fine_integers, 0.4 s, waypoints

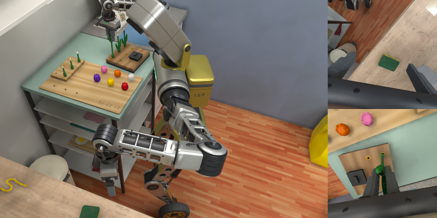R 317 -471 165, 0 0 -100, 83 -55 0, 15. L 291 431 234, 0 0 -100, 0 100 0, 110. Base. Camera 211 889 1056, -11 -67 -74, -99 11 5
31713,-47069,16507,-27673,-14838,-22,1460,29070,43083,23446,-18,31403,23,11000,0,0,0

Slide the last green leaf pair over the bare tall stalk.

31683,-47150,11110,-27672,-14839,-42,1409,29075,43079,23445,-16,31403,23,11000,-2,2,3
